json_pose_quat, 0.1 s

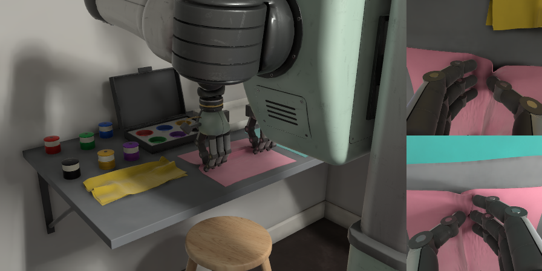R 443 -233 19, 0 0 -100, -100 2 0, 5, tips 0 -21 145, 23 7 148, 0 2 147, -23 2 148. L 444 -55 19, 0 -1 -100, 100 -1 0, 12, tips 0 26 145, 23 -6 148, 0 -3 147, -23 0 147. Base. Camera -348 582 479, 74 -57 -35, -61 -79 -1
{"right": {"position": [0.443, -0.233, 0.019], "rotation": [0.002, -0.702, 0.712, 0.002], "gripper": 0.005, "thumb": [0.000, -0.021, 0.145], "index": [0.023, 0.007, 0.148], "middle": [0.000, 0.002, 0.147], "ring": [-0.023, 0.002, 0.148]}, "left": {"position": [0.444, -0.055, 0.019], "rotation": [0.001, 0.711, 0.703, -0.003], "gripper": 0.012, "thumb": [0.000, 0.026, 0.145], "index": [0.023, -0.006, 0.148], "middle": [0.000, -0.003, 0.147], "ring": [-0.023, 0.000, 0.147]}, "base": [0.000, 0.000, 0.000]}

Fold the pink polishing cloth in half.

{"right": {"position": [0.445, -0.233, 0.016], "gripper": 0.000, "thumb": [0.000, -0.009, 0.141], "index": [0.023, 0.000, 0.145], "middle": [0.000, -0.004, 0.144], "ring": [-0.023, -0.004, 0.145]}, "left": {"position": [0.446, -0.054, 0.016], "rotation": [0.002, 0.711, 0.703, -0.003], "gripper": 0.000, "thumb": [0.000, 0.011, 0.140], "index": [0.023, 0.003, 0.143], "middle": [0.000, 0.005, 0.143], "ring": [-0.023, 0.008, 0.143]}}
